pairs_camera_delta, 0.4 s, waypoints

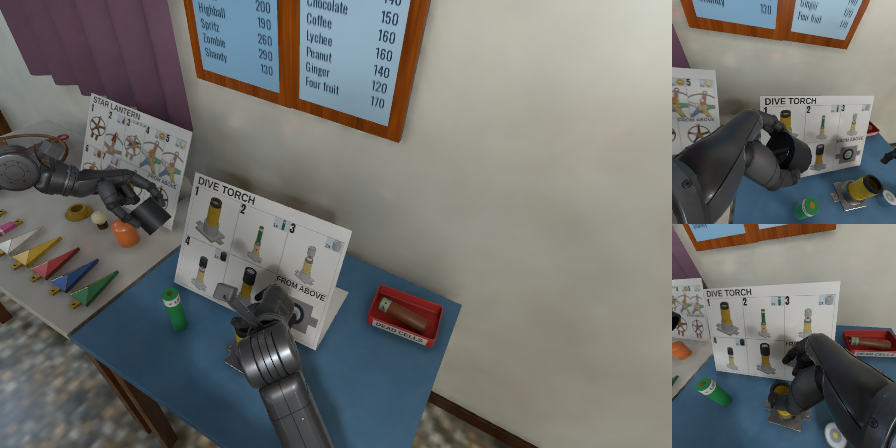R -167 161 724, -63 27 73, 52 -55 65, 32, tips 15 14 124, 15 79 126, 6 44 74, -10 40 66, -21 40 59. L -392 -25 785, 61 73 32, -35 61 -71, 51, tips 15 -13 124, 24 -79 125, 6 -79 126, -10 -43 56, -22 -42 51. Base. Camera 819, 7 -74 -67

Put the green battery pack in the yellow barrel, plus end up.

R: position x=-152 y=-31 z=+60 rotation rx=+1.5 ry=-9.8 rz=-6.8 grip=+1 thumb thumb_x=+1 thumb_y=+0 thumb_z=+0 index index_x=+0 index_y=+0 index_z=+0 middle middle_x=+0 middle_y=+0 middle_z=+0 ring ring_x=+0 ring_y=+0 ring_z=+0 little little_x=-1 little_y=+0 little_z=-1 | L: position x=+0 y=+0 z=+0 grip=-15 thumb thumb_x=+1 thumb_y=-23 thumb_z=-4 index index_x=-1 index_y=+10 index_z=-1 middle middle_x=+0 middle_y=+12 middle_z=-3 ring ring_x=+0 ring_y=+1 ring_z=+0 little little_x=+0 little_y=+0 little_z=+0 | base forward=+0 left=+0 turn_left=+0.0
